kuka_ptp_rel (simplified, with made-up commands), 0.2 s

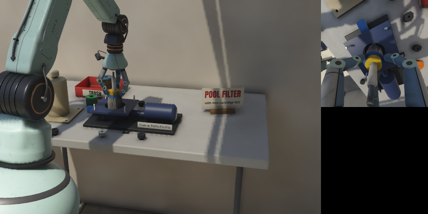R joints -3 20 102 3 49 43, 455 40 883, -3 4 -100, 75 -66 -5, 53, tips 0 -34 147, 30 17 147, -30 17 146. Torso joints 192. Base. Camera -736 -735 1389, 83 41 -38, 44 -90 -1

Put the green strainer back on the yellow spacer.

GRIP(57.7)
SET_thumb({thumb_x 0.0, thumb_y -4.3, thumb_z 0.0})
SET_index({index_x 1.6, index_y 0.9, index_z -0.1})
SET_middle({middle_x -0.4, middle_y 0.1, middle_z -1.0})
